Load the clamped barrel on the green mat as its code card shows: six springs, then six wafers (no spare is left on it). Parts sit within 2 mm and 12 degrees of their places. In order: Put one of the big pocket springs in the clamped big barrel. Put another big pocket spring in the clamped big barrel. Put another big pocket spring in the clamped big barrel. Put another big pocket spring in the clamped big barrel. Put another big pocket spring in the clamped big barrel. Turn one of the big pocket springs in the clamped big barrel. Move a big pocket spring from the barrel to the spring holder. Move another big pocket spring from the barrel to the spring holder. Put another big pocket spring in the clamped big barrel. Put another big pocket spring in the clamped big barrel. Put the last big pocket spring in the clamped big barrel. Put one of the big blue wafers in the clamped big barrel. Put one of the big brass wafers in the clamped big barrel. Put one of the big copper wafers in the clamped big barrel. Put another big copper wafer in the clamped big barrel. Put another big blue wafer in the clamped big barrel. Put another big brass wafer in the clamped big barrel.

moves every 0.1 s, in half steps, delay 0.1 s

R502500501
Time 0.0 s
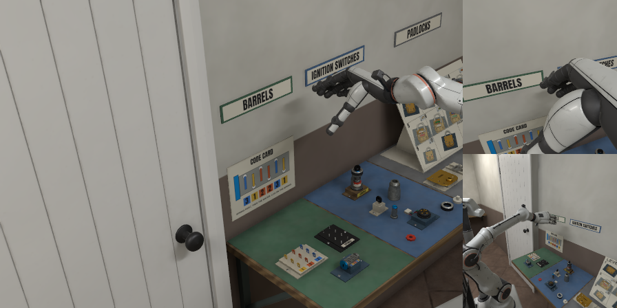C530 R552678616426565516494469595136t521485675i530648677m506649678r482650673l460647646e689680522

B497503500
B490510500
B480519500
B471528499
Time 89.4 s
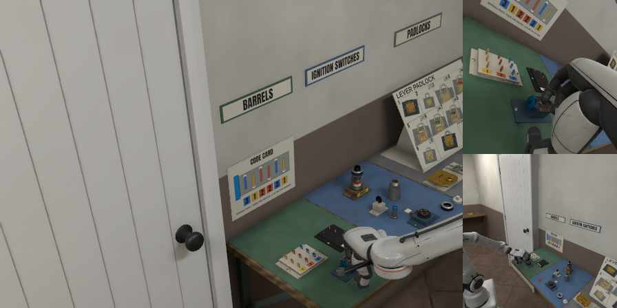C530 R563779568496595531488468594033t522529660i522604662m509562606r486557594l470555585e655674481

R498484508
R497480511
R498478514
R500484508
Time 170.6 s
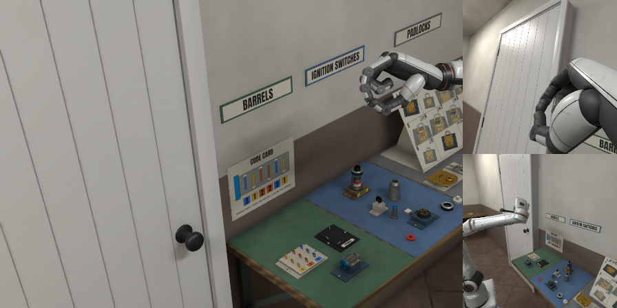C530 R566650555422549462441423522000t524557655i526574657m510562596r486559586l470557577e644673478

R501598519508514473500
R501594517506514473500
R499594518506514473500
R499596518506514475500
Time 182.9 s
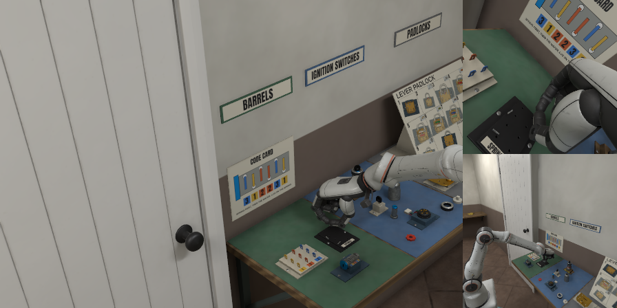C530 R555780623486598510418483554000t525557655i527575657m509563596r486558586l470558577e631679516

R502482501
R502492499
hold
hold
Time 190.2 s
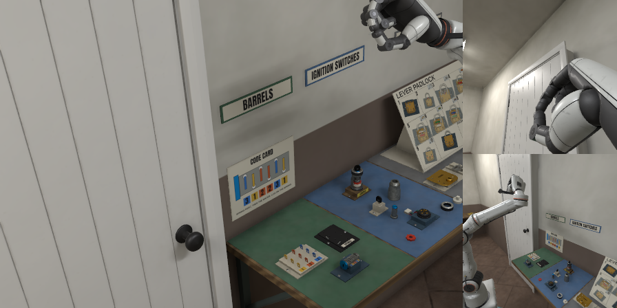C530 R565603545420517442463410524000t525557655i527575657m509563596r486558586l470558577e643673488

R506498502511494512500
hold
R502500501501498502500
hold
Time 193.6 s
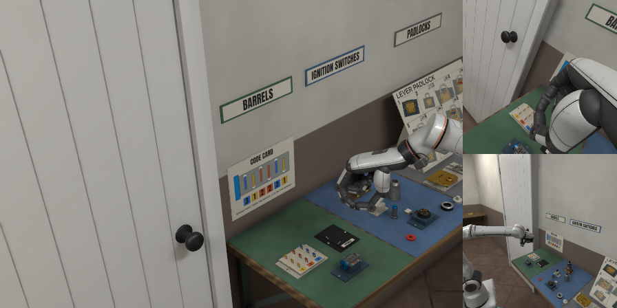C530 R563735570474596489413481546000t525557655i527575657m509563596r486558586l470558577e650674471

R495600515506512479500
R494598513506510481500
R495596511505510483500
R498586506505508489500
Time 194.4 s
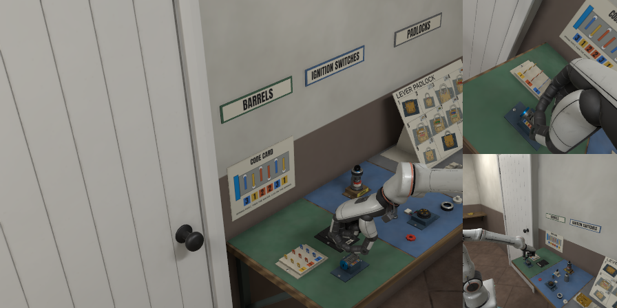C530 R562771574493600495416497554000t525557655i527575657m509563596r486558586l470558577e647673480

R502516501
hold
R501502498
hold
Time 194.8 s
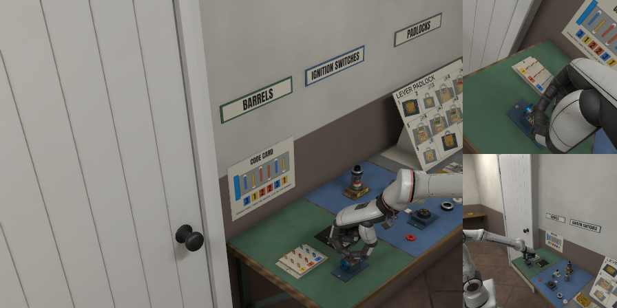C530 R562775574493600495416497555000t525557655i527575657m509563596r486558586l470558577e646673481

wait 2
R502500501
hold
R500502500
R501500498
hold
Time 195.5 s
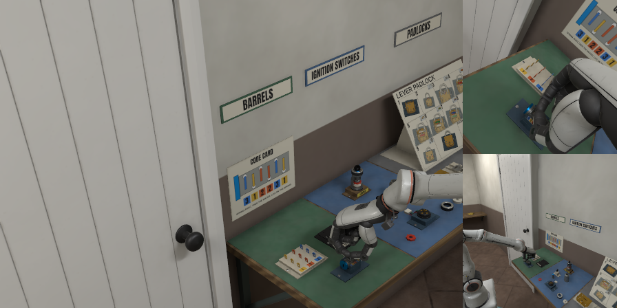C530 R562775574493600495416496555000t525557655i527575657m509563596r486558586l470558577e646673481

hold
hold
R502502501
hold
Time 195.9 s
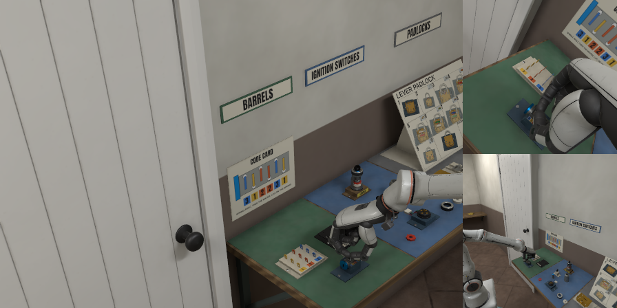C530 R562775574493600495416496555000t525557655i527575657m509563596r486558586l470558577e646673481

R500502500
R500502500
R502502499
R502502499
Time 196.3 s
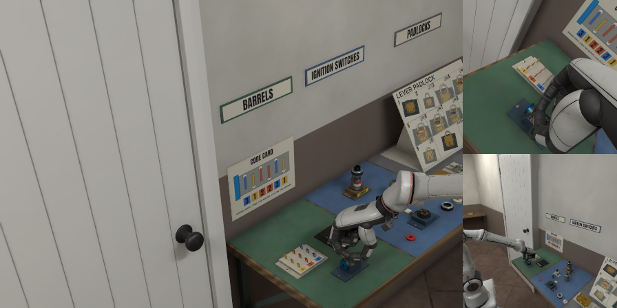C530 R562776574493600495416497555000t525557655i527575657m509563596r486558586l470558577e646673482

R502502501
R500504500
hold
hold
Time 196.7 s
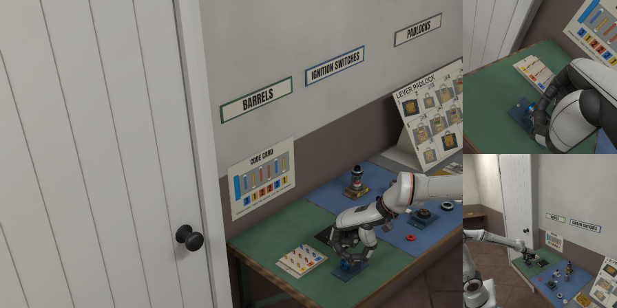C530 R562777574493600495416497555000t525557655i527575657m509563596r486558586l470558577e646673482

hold
hold
hold
Rt500500499i500500499m500499502r500500502l501499502
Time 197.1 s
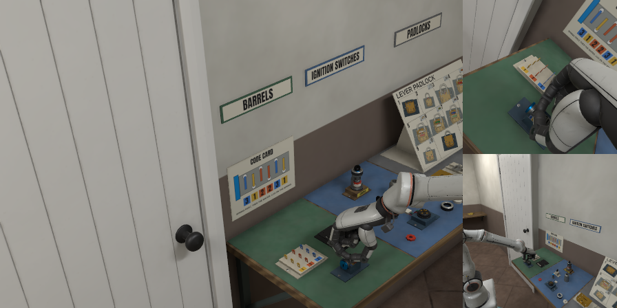C530 R562777574493600495416497555000t525557655i527575657m509563596r486558586l470558577e646673482

Rt500496499i499505499m500500503r500498504l501498504
Rt500493500i499508500m499502506r500497505l500498506
Ri499508500m499502505r500499504l500499505
Rm500500503r500500503
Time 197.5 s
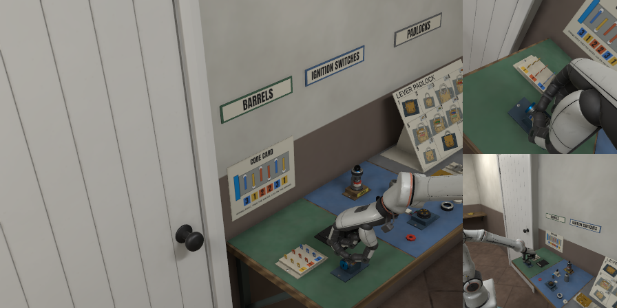C530 R562777574493600495416497555000t525552654i526581656m509563601r486556590l469555582e646673482

Rm500499502r500501502
Rm500499502r500501502
R502498501
R501486502m500499502
R499474504500496500500
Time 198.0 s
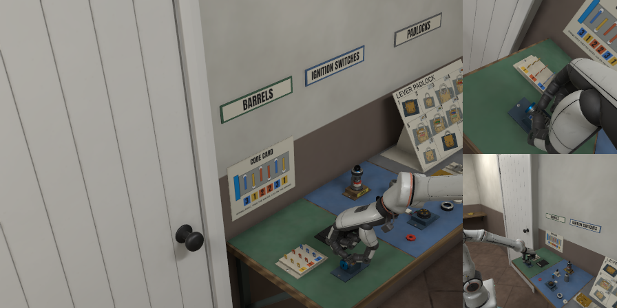C530 R562776574493600495416497555002t525550655i526584656m509563604r486557594l469555584e646673482

R495476509503490503500
R493486517505482504500
R489490524505474506500
R485488529506470508500
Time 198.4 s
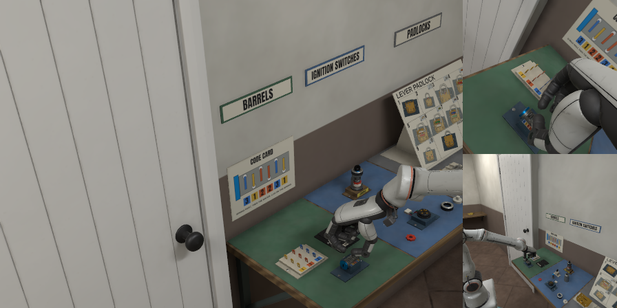C530 R561772576492600497412494548002t525550655i526584656m509562605r486557594l469555584e645673483

R482486532508468509500
R481486534510468509500
R484488531508470509500
R488488526506474508500
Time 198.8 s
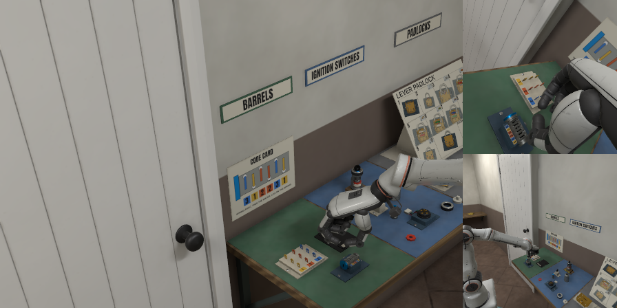C530 R557770583487599501404487525002t525550655i526584656m509562605r486557594l470555584e640673493

R490490518505482506500
R495494511503488505500
hold
hold
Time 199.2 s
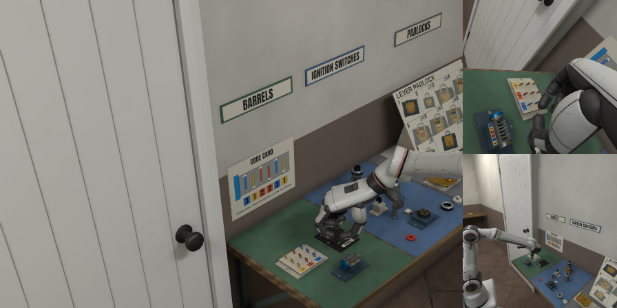C530 R554768588482598502402482509002t525550655i526584656m509562605r486557594l470555584e637674500

R502498501500500500500
hold
Ri500500501
Rt500495505i498507508
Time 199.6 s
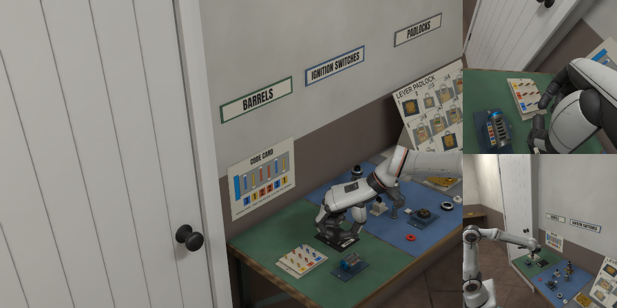C530 R554768588482598502402482509002t525550655i526584657m509562605r486557594l470555584e637674500

Rt499478518i496526520
Rt500456522i495549520
Rt500449515i497549510
Rt499461503i501529500
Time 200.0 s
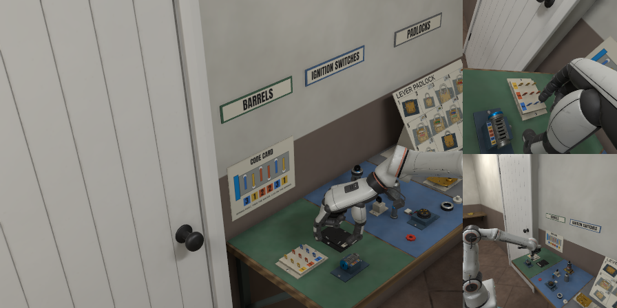C530 R554768588482598502402482509056t524516677i520625680m509562606r486557594l470555584e637674500

Rt498480498i502515497
Rt497490497i501507498
hold
hold
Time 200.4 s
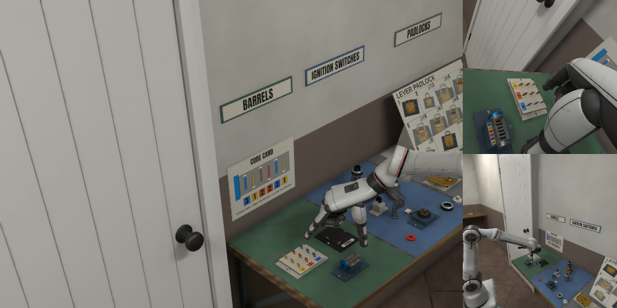C530 R554768588482598502402482509098t522486676i522648676m509562606r486557594l470555584e637674500

Rt500499500
hold
hold
R497498497504496499500t500510502i500489502
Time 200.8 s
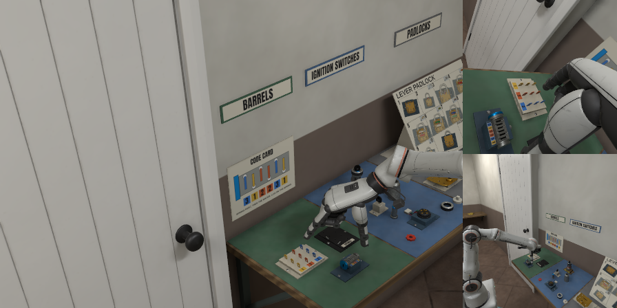C530 R554768588482598502402482509100t521484675i522648676m509562606r486557594l470555584e637674500

R493496496508490500500t500516502i500484502
R490496497510488501500t500515501i500484501
R490496499511486499500t500510500i500489500
R489496497513484500500t500509500i500489500
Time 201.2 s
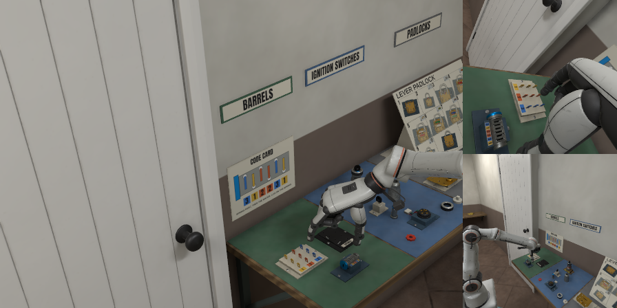C530 R552767588482598507402482501074t522500677i522630678m509562606r486557594l470555584e637674500

R489496497513484500500t500511500i500489500
R489496497512486502500t500510500i500489500
R489496497512484502500t500509500i500489500
R490496497513484500500t500509500i500488500
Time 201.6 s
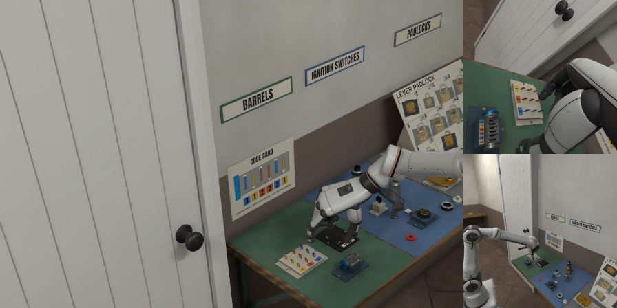C530 R549767588481597515402482487055t522512677i522616678m509562606r486557594l470555584e636675501

R488496498513484500500t500509500i500488500
R489494497512486502500t500509500i500488500
R489496497512486502500t500510500i500487500
R490496497513484500500t500510500i500487500
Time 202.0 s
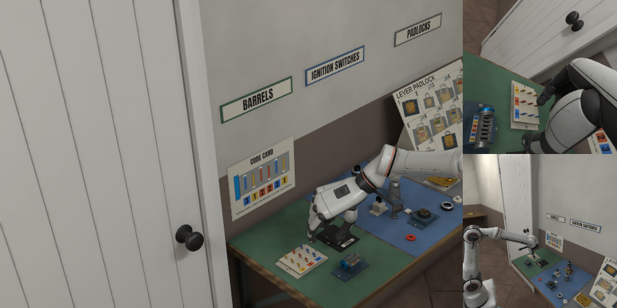C530 R546766588479595522405485474036t521524677i522601678m509562605r486557594l470555584e636675501

R490496499511484499500t500511500i500487500
R490496499511486499500t500512500i501488500
R489496497513484500500t500512500i501493500
R489494497512484502500t500513499i500496499
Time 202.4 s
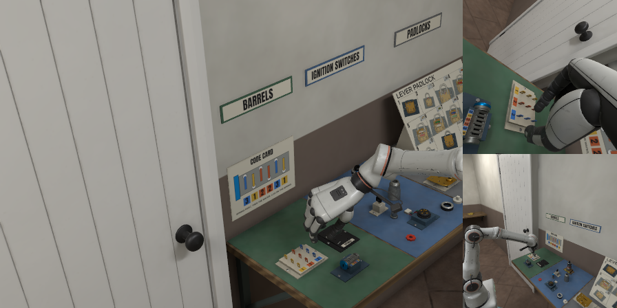C530 R543765588476593529409489460012t522540677i523584679m509562605r486557594l470555584e635675502

R490496497512486502500t500502499i500497499
R490496497513486500500t500503499i500494499m500500497r500501498l501500498
R490498497513484500500t500501500i500500501m499500500r500501500l501500500
R490506497512484502500t500504500m500500501r500500501
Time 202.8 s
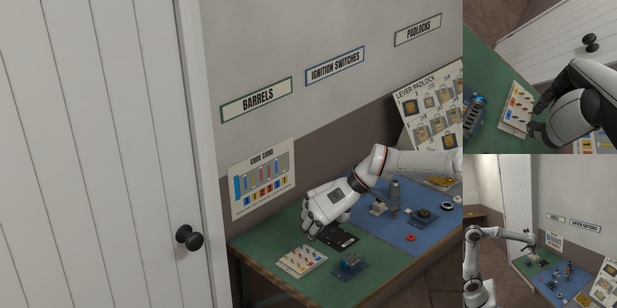C530 R540764588473590535414494449004t522545676i523580678m509562604r486557593l470555583e634675502

R492514498510486501500t500504500i500503500l500500501
R496518499t500501500i500500499
R500520500502498501500t500502499i500496498m500500498r500500498l500500499
R502518501t500501500i500501500m499500500r500500499l501500500
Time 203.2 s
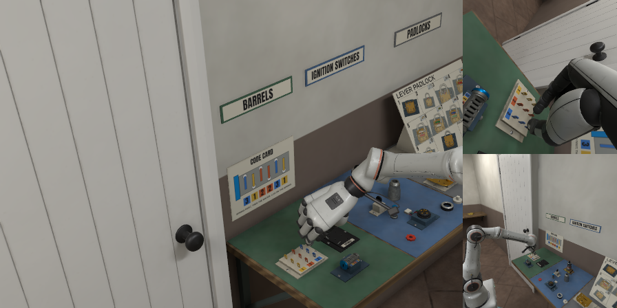C530 R539768588470588537418496443002t522548676i523581678m509562606r486557594l470555584e633675503

R502514501i500500501m500500499
R501514498500500500500t500503500i500499500m500500497r500501497l500501497
R501518498t500504499i500496499m500500495r500500496l500500496
R502520499t499501500i499502500m500500502r500500501l500500501
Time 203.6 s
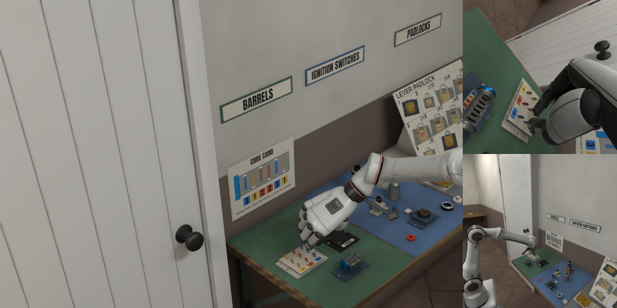C530 R538772588470588538418496443000t522552676i523578677m509562602r486558590l470556581e632676505

R502518499t499499501i499504501m500500503
R502510499
Rm500500501
R502498501
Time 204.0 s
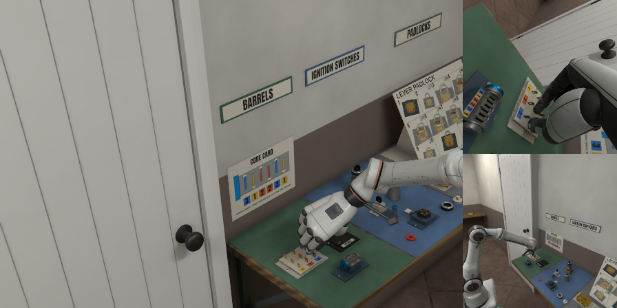C530 R538775588470588538418496443000t521550677i522582678m509562606r486557593l470556584e631676506

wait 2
R502502499
R501508498
R501510498
R501508498
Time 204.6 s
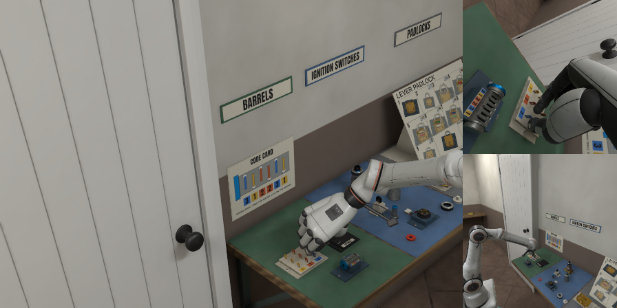C530 R538777588470588538418496443000t521550677i522582678m509562606r486557593l470556584e631676507

R501508498
R502508499
R502506499
hold
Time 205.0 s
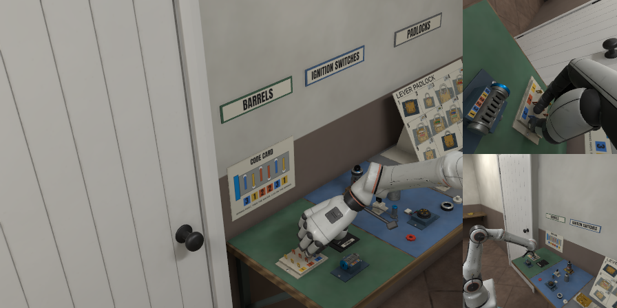C530 R538779588470588538418496443000t521550677i522582678m509562606r486557593l470556584e631677507

hold
Rt500504500i500498500
Rt500506500i500495500
Rt500501500
Ri501494500
Rt500505498i500498499
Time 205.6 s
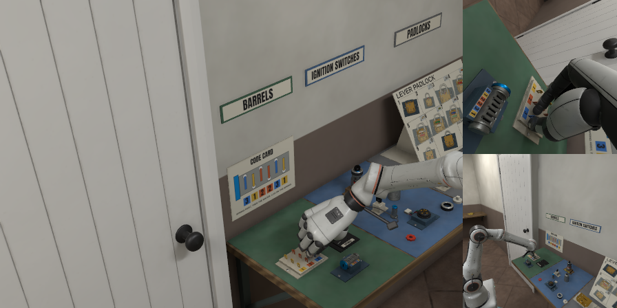C530 R538779588470588538418496443000t521551678i523579679m509562606r486557593l470556584e631676507

Rt501509498i501495498m500500497r500500498l500500498
Rt501509498m500499495r500500496l501500496
Rr500500496
Rm500500495r500500496l501501496
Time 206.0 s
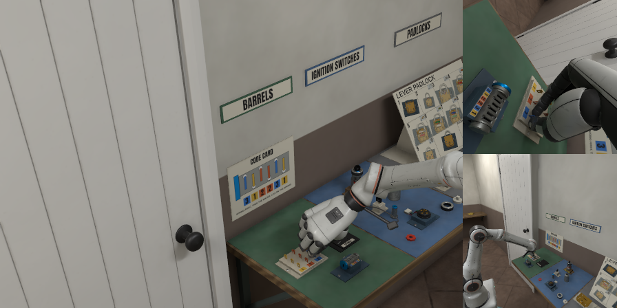C530 R539779588470588538418497443000t521553677i524574677m509562603r486557591l470556582e631676507

Rm500500495r500500496l500501497
Rr500501496l500501497
Rm500500497
Rt501505499i500501500m500500501r500500501l501500501
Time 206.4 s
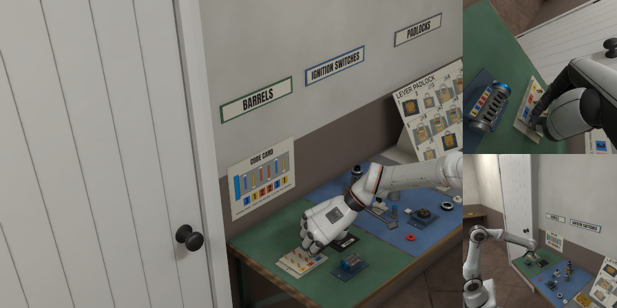C530 R539779588470588538418497443000t520553677i524574677m509561597r486558586l470557577e631676507

Rt501501499i499505501m500500503r499500504l500499502
Rt501498499i499507501r499500505l500499502
Ri499506501m500500503r499501505l500499502
Rt501498500i499505501m500500503r500500503l500500502
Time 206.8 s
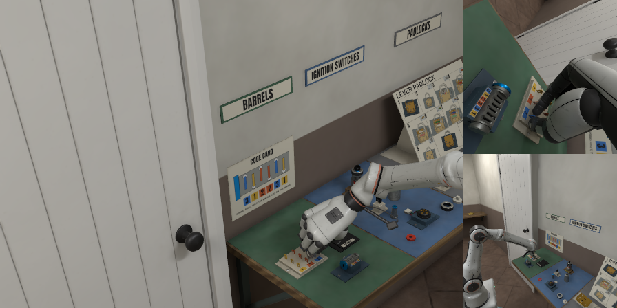C530 R538779588470588538418497443000t521551676i523579678m509562599r486557590l469556579e631676507

Ri499504500m500500503r500500503l501500502
R502496501i499504500m500500503l501500502
R502492501m500500503l501500503
R502488501t500501500i500501501m500500503
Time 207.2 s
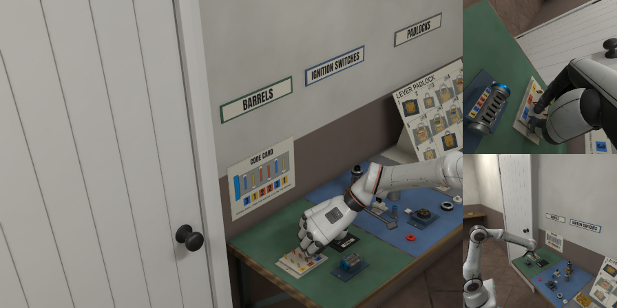C530 R538778588470588537418496443001t521550677i522583678m509562603r486558593l470556582e631677507

R502490501i500499500l500500502
R502492501
hold
R502498499
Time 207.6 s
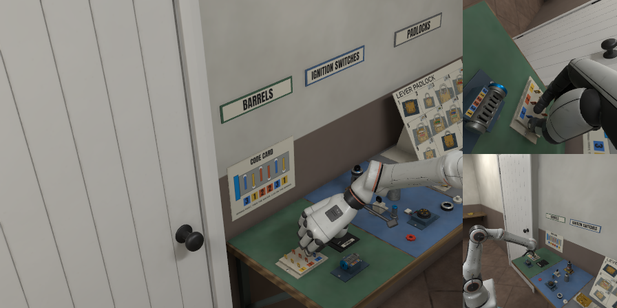C530 R538777588470588538418496443000t521551677i522582678m509562606r486558594l469556585e631676507

hold
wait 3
R502496499
hold
hold
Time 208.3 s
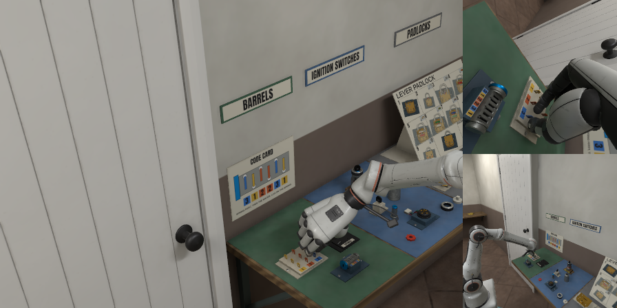C530 R538777588470588538418496443000t521551677i522582678m509562606r486558594l469556585e631676506

hold
R501502498
R501506498
R501508498
R501506498
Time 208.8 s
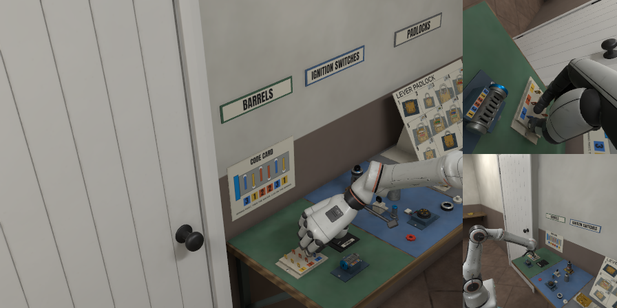C530 R538777588470588538418496443000t521551677i522582678m509562606r486558594l469556585e631676507

hold
hold
Rt500503500i500498500
Rt500505500i500496500
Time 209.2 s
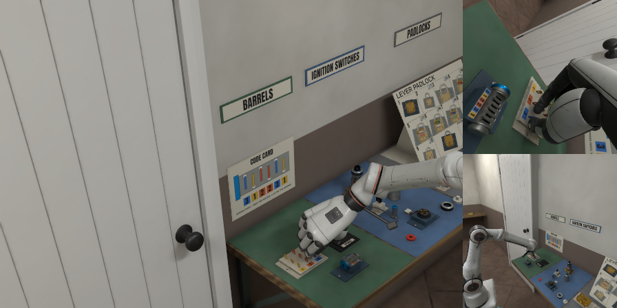C530 R538778588470588538418496443000t521551677i522582678m509562606r486558594l469556585e631676507

Rt500505500
Rt500505500i500495500
Rt500500499i500496500
Rt500499499i500495500
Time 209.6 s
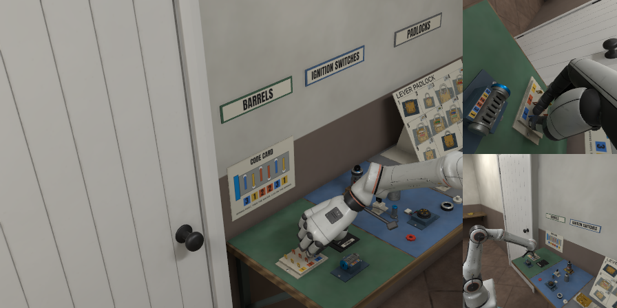C530 R538778588470588538418496443000t521555677i523578678m509562606r486558594l469556585e631676507

Rt501505499i501498499m500500499l501500499
Rt501507499i501497498m500500495r500500496l501500496
hold
Ri500497499m500500495r500500496l501501496
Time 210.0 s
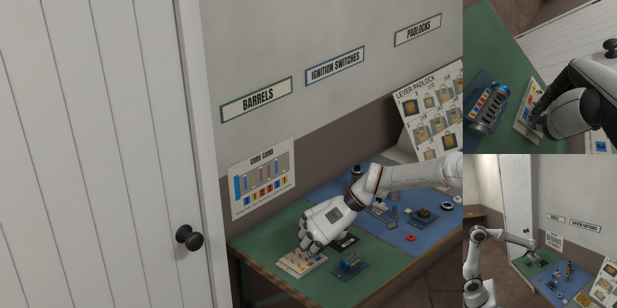C530 R538778588470588538418496443000t521556677i524575678m509562603r486558591l470556582e631676507

Rm500500495r500500496l501501497
Rr500501496l500501497
R500494500t501506498m500500496r500501496l500501497
R502488501m500501497
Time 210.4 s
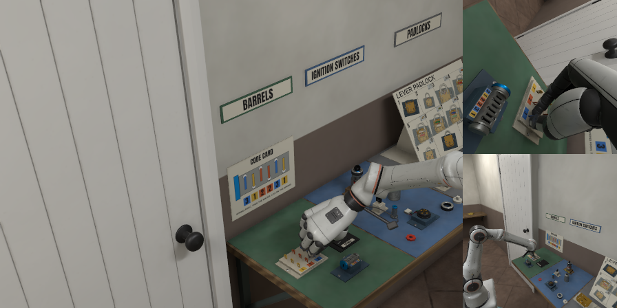C530 R538778588470588538418496443000t521556677i523575678m509562597r486558587l470557578e631676507

R502482501r500501498
R502478499t500504499i500498499
R505468497m500500501r500501500
R510458495l501500501
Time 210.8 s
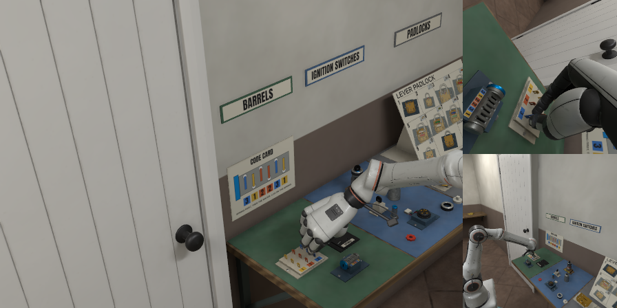C530 R538775588470588537418496443000t522557676i523576678m509563595r486559584l469558576e631676506

R526456483r500500501
R545460470m500499501
R560468460
R566480453
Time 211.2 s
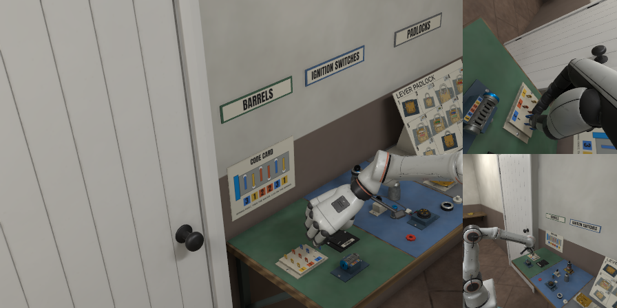C530 R545766583470587538418496443000t521557677i523576678m509562596r486559585l470558577e639674495

R563490458
R555494464
R539504474
R524510482t500504499i501496499
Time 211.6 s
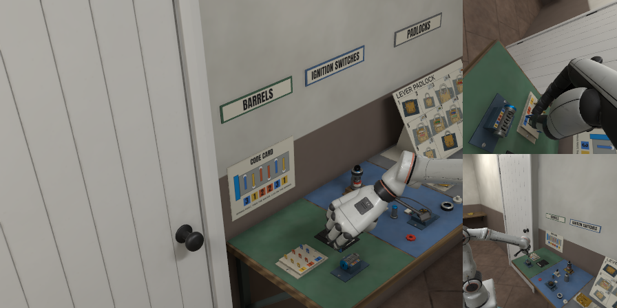C530 R556763575469587538418496443000t521557677i523576678m509562596r486559585l470558577e644673486

R512508493t500505499m500501499r499500499
Rt500504499i501497499l500500499
Ri500498499
R501500498l500499500
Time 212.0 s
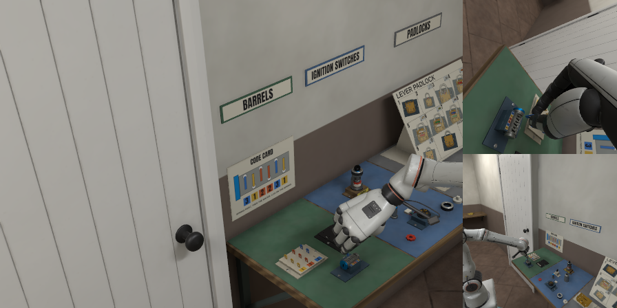C530 R560765573470587538418496443000t521557677i524576678m509563596r486559585l470558577e645673483

R501502498m500499501r500500501l501499501
R498512499
R495522503
R497522503
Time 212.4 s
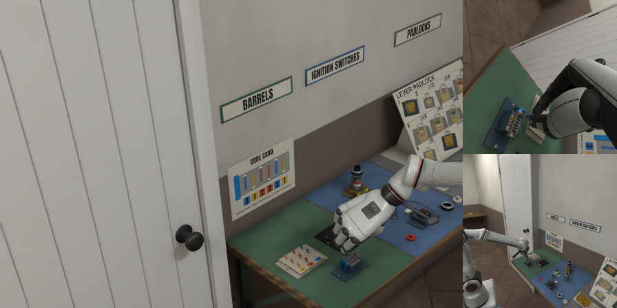C530 R559767573470588538418496443000t521558677i523577678m509562596r486558586l470557577e644673485

R500514500
R501510498
R500508500
R502504501
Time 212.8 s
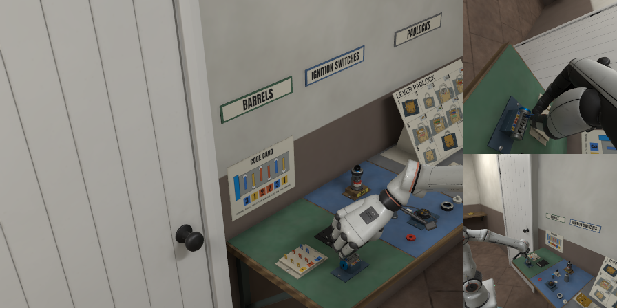C530 R559770573470588538418496443000t521558676i523577678m509562596r486558586l470557577e643673486

Rt501502499
Rt500501500i500499500
Rt500499500i500501500
Rt500499500i500502500
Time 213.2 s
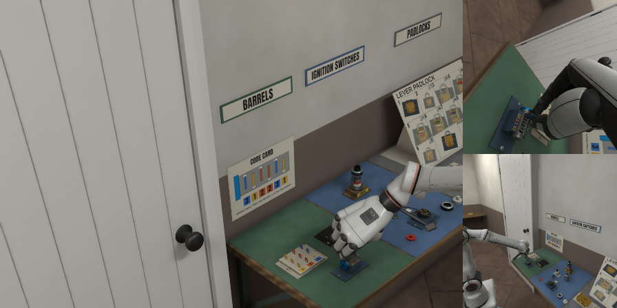C530 R559771573470588538418496443000t520557676i523577678m509562596r486558586l470557577e643673486

Rt500498500i500502500
Rt500498500i499503500
Rt500493500i499506500m500500501r500500501l500500501
Rt501493500m500500503r500500503l500499502
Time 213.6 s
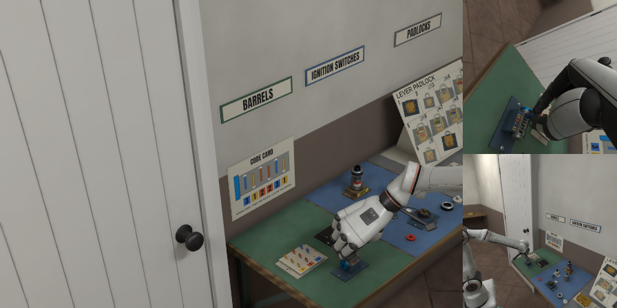C530 R559770573470588538418496443000t520555677i523579678m509562597r486558586l470557577e643673486

Rm500498505r500499506l501499505
Rm500499505r500499506l501499505
Ri500501500m500500503r500500503l501500502
Ri500501500m499501503r500500502l500500502
